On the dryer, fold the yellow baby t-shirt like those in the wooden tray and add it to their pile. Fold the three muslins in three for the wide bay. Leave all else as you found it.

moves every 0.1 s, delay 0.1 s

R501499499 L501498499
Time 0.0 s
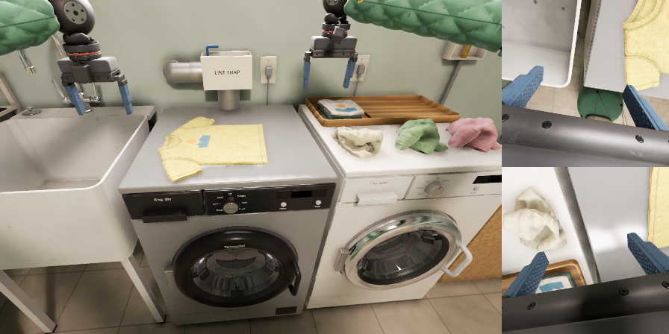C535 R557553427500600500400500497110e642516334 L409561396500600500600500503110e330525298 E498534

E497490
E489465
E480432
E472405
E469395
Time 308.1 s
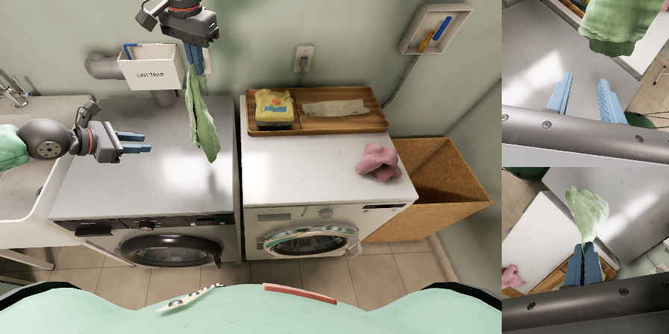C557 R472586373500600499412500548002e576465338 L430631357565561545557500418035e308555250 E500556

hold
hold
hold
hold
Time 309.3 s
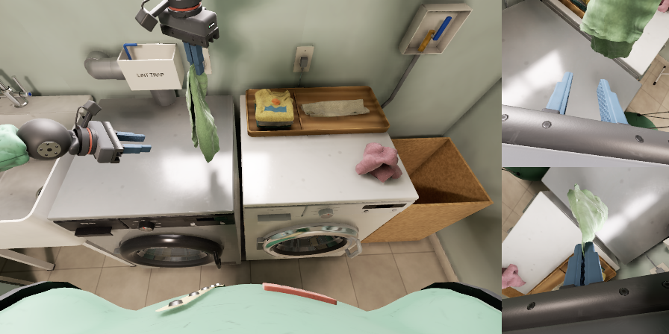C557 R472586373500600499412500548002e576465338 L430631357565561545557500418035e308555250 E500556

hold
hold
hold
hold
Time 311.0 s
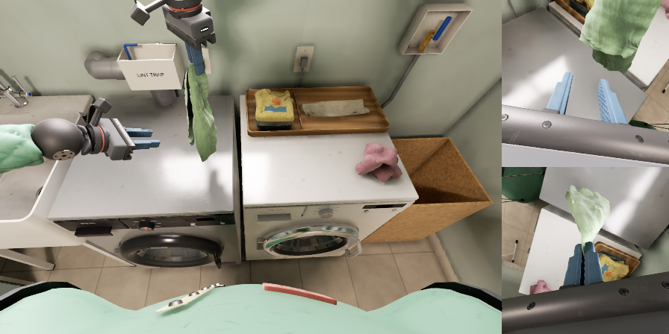C557 R472586373500600499436501577002e571460334 L436630360561559552562505422035e309556256 E500556

R501498498500515500500e486497498 L512497505
R501498498500515500500 L512496504502498501500
R501499498500515500500 L513496504
R501499499500515500500 L513496505502498500500
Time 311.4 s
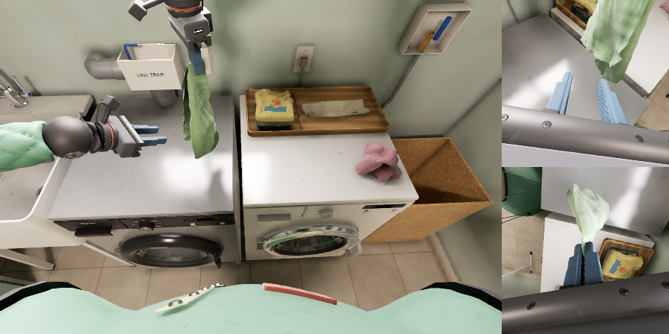C557 R472586373500600499457501590002e567456331 L441629363559558556564508424035e311558263 E500556

R502498499501514500500 L512497505502498500500
R502498499501514500500 L512497504502498500500
R501498498500513500500e487499499 L510496504502498500500
R501498498500513501500 L509497504502498500500
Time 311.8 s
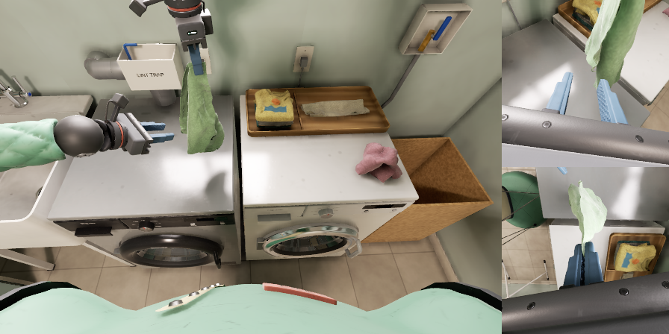C557 R472586373500600500476501597002e563453328 L445628365558557559566509426035e312560268 E500556

R501498499500512500500 L508497503502498501500
R502499499500512500500 L507498502502498501500
R501499499500511500500 L507498502502498500500
R501499499500510500500 L505498502502498500500
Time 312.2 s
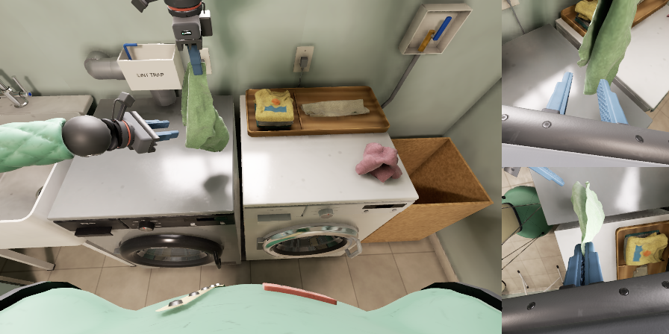C557 R472586373500600499491501600002e561452326 L447628367556556561568512428035e313562271 E500556

R501498499500508500500
R501498498500505500500 L502498499501499501500
hold
hold
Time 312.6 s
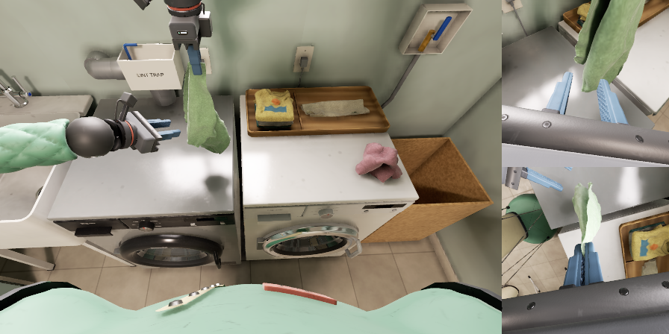C557 R472586373500600499501501600002e559450325 L448627367554555564569513429035e314563272 E500556

R502499499
hold
hold
L501499499
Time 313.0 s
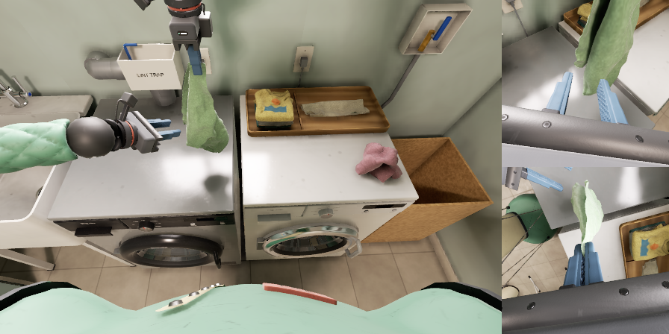C557 R472586373500600499501501600002e559450325 L448627367554555564569513429035e314563272 E500556

L500499499
hold
hold
hold
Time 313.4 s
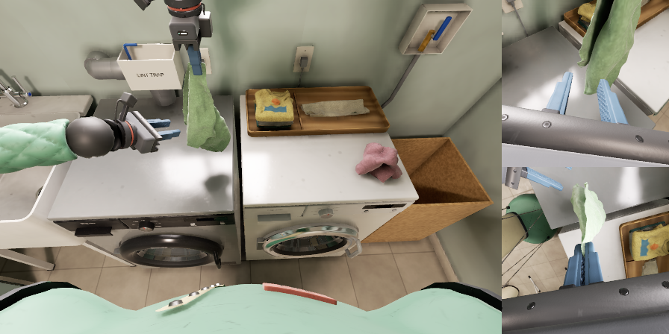C557 R472586373500600499501501600002e559450325 L448627368554555564569513429035e314563272 E500556

hold
hold
hold
hold
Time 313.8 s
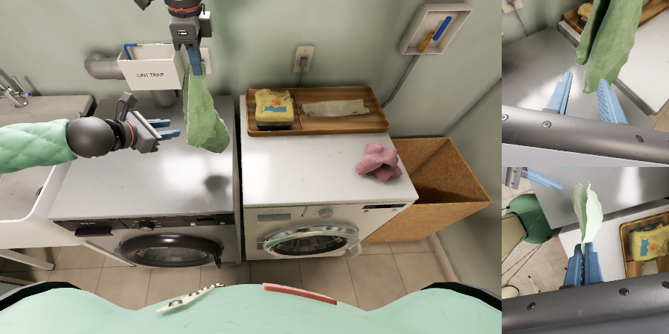C557 R472586373500600499501501600002e559450325 L448627368554555564569513429035e314563272 E500556

hold
hold
hold
hold
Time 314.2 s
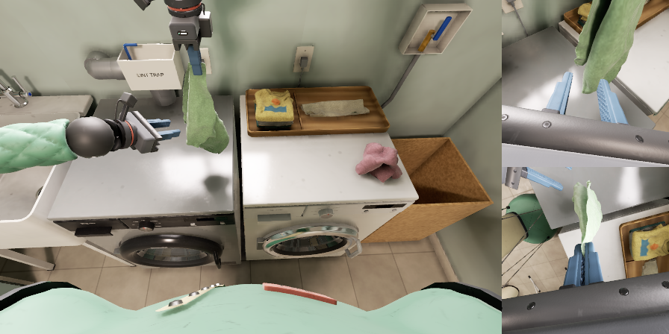C557 R472586373500600499501501600002e559450325 L448627368554555564569513429035e314563272 E500556

hold
hold
hold
hold
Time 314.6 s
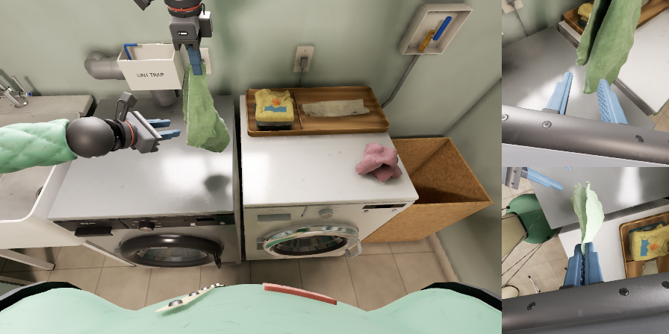C557 R472586373500600499501501600002e559450325 L448627368554555564569513429035e314563272 E500556

hold
L502499501500500500497
L502500503
L503500506
L503501509e503498512
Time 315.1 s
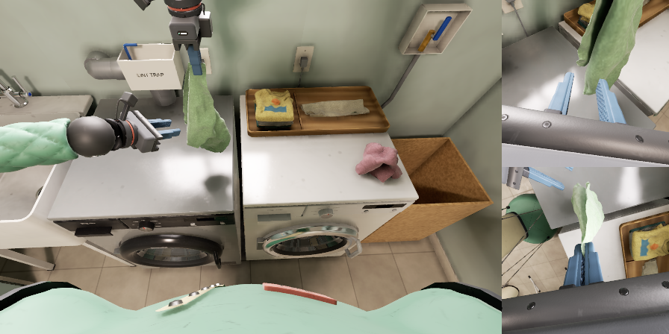C557 R472586373500600499501501600002e559450325 L448628369554555563569513429032e314564274 E500556

L503502511
L504502511
L505502510
L504502509
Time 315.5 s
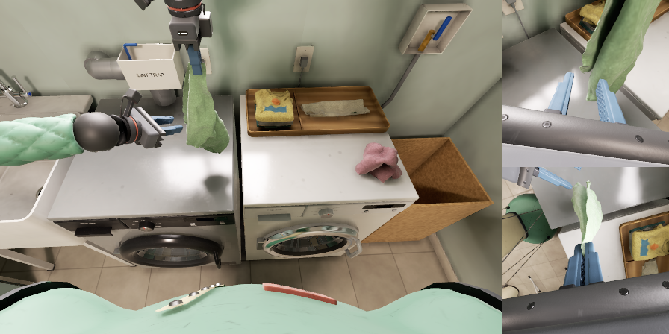C557 R472586373500600499501501600002e559450325 L449629374555555563569513429032e316564278 E500556

L505503508
L506504507
L507505507
L507505507
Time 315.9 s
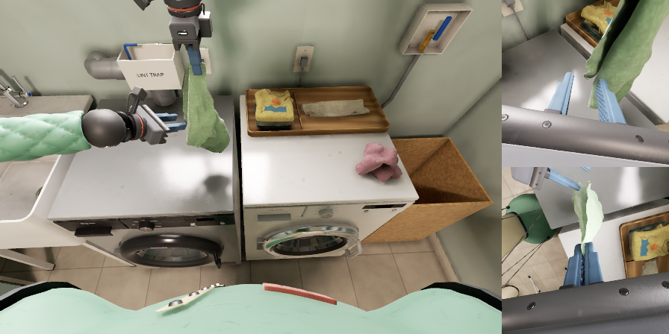C557 R472586373500600499501501600002e559450325 L451631377554555563569513429032e317566282 E500556

L508505506
L508505506
L508505505
L507504504
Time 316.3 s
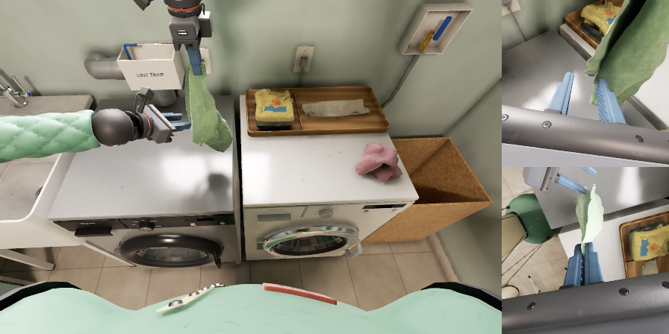C557 R472586373500600499501501600002e559450325 L454634381554555564569513429032e319568287 E500556

L506503503
L504501502
hold
hold
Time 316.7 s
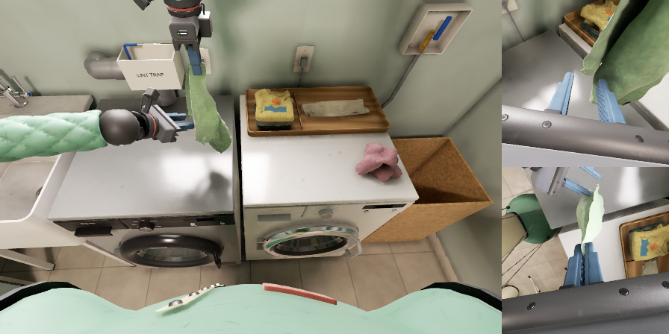C557 R472586373500600499501501600002e559450325 L456635382554555563569513429032e320569288 E500556

hold
hold
L501499499
hold
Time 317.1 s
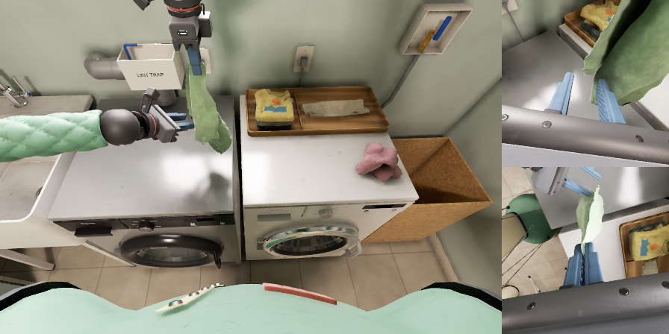C557 R472586373500600499501501600002e559450325 L455635382554555564569513429032e320569288 E500556

hold
L501498497500502499500
L500497496499504499500
L498495495499504499500
L497494493499504499497
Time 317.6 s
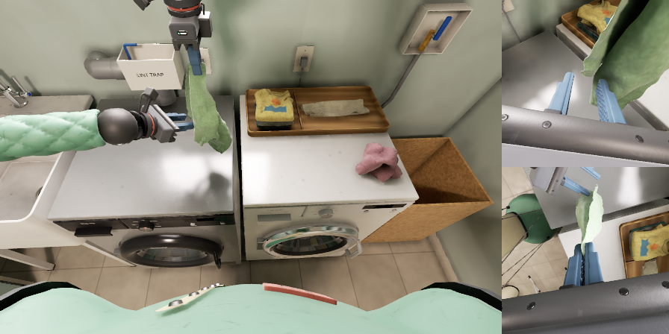C557 R472586373500600499501501600002e559450325 L455635381558555561567512426032e320567287 E500556

L497494492499505499500
L496494492499505499500
L496494493499504499500
L496494493499504499500
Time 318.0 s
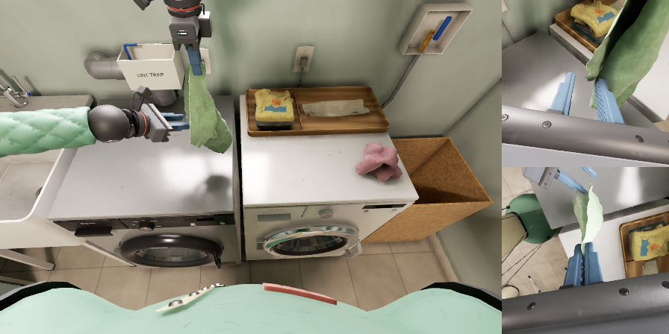C557 R472586373500600499501501600002e559450325 L453633378562554556562510422029e318563284 E500556

L497494494499505499500
L497494495499505499500
L499495497498506499500
L499496498498506499500
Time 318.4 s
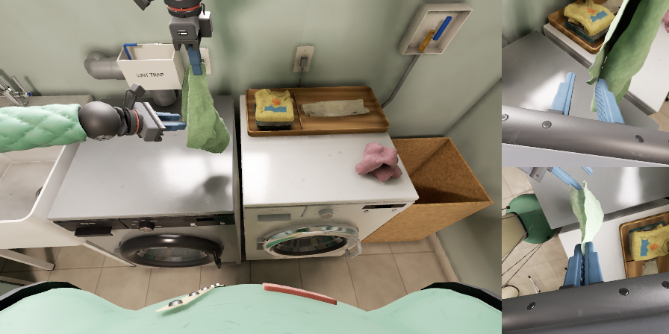C557 R472586373500600499501501600002e559450325 L451631377567554550556507418029e317556283 E500556

L500496500498507499500
L500497501498506499500e508470518
Re493505504 L500497503499505499500e505483513
L501498501499505499500e502501505
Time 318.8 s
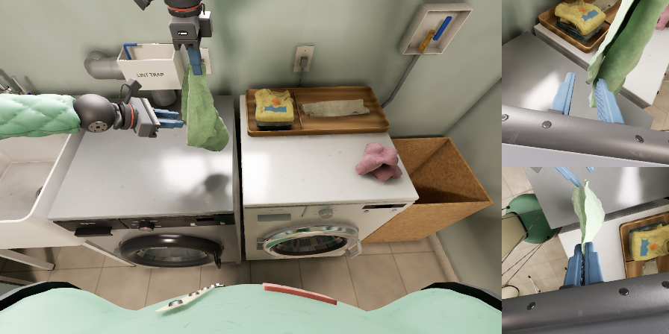C557 R472586373500600499501501600002e559450325 L450630378571554544550504413029e318548286 E500556

L501497500499505499500
L501496500499506499500
L502496500499506499500e501512502
L503497499498507498500e501518501
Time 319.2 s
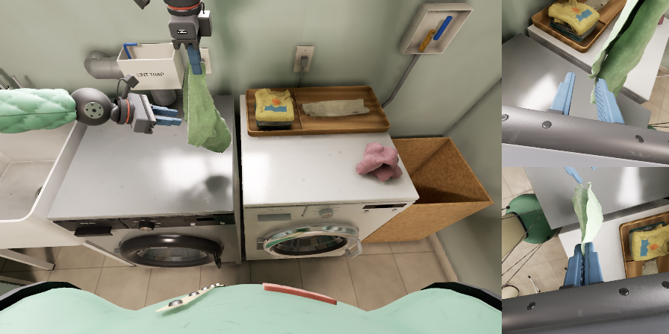C557 R472586373500600499501501600002e558450324 L449629379576554536542502409029e318550286 E500556

L503497499499506498500
hold
hold
hold
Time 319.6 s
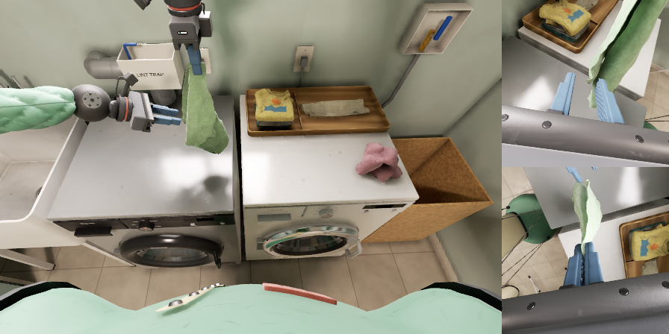C557 R472586373500600499501501600002e558450324 L449629379579553532537500407029e317553285 E500556

L502498498
hold
hold
L503498499
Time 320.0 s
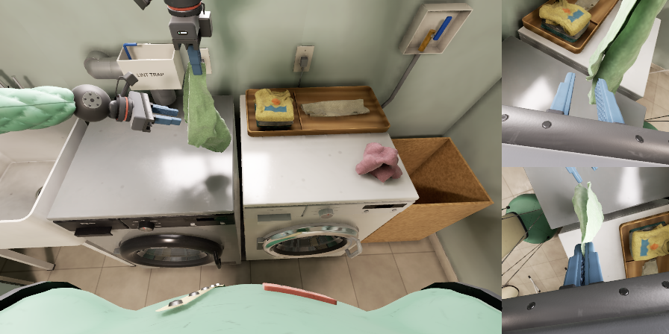C557 R472586373500600499501501600002e558450324 L449629379579553532537500407029e317553285 E500556

hold
hold
hold
hold
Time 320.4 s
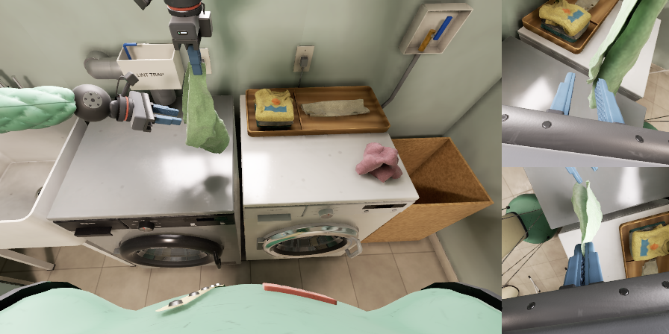C557 R472586373500600499501501600002e558450324 L450629379579553532537500407029e318553285 E500556

hold
hold
hold
hold
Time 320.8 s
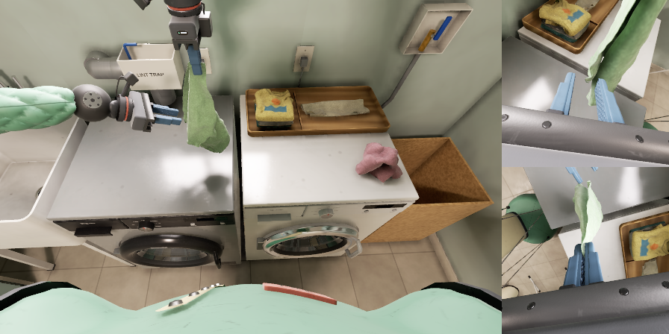C557 R472586373500600499501501600002e558450324 L450629379579553532537500407029e318553285 E500556

hold
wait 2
L503499499
L505500500
L507502502
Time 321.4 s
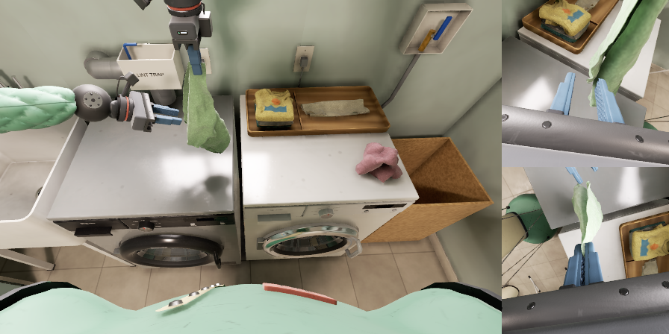C557 R472586373500600499501501600002e558450324 L450629379579553532537500407029e318553285 E500556

L507503503
L508504502
L509504501
L510504501
